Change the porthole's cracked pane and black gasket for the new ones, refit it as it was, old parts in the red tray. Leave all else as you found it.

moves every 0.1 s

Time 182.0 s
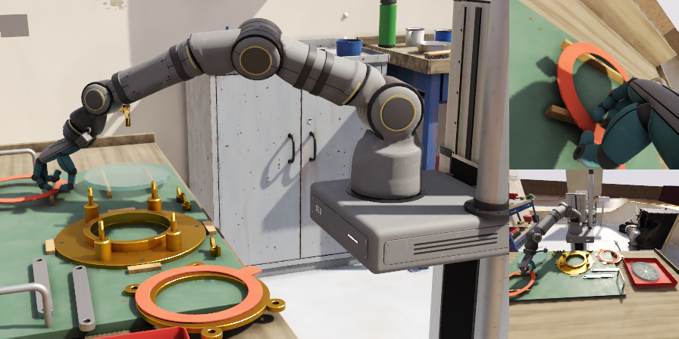C517 R403611590500600500402500520008t514524591i515551592m505536562e503540571

Rt500500499i500499500
Rt501503498i501497498m500500499
Rt501506497i501494496m500500497
Rt501507497i502493496
Rt500508497i501491496m500500497
Rm500500497
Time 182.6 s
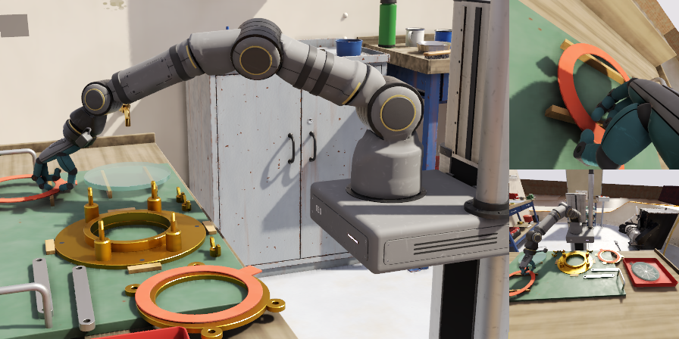C517 R403611590500600500402500520007t515524590i515552592m505537559e503540571

Ri501491496
Rm500500497
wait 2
R501497499m500500498
R501492499500500502500
R501488499500500503500
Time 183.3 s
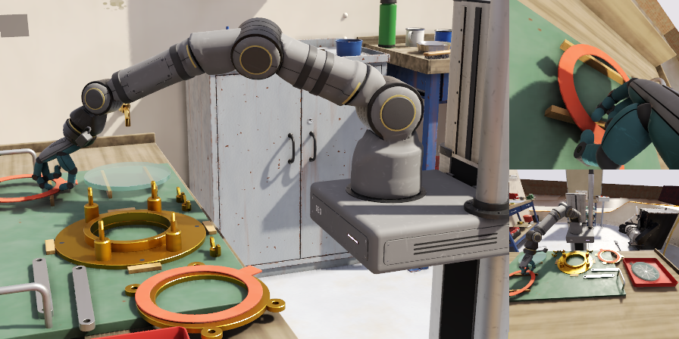C517 R403611590500600500402500520007t515524591i515552592m505537555e503540571

R501485498500500504500m500501498
R501480498501500503500
R501472498501500503500
R500464499501500503500
R500459499501500504500
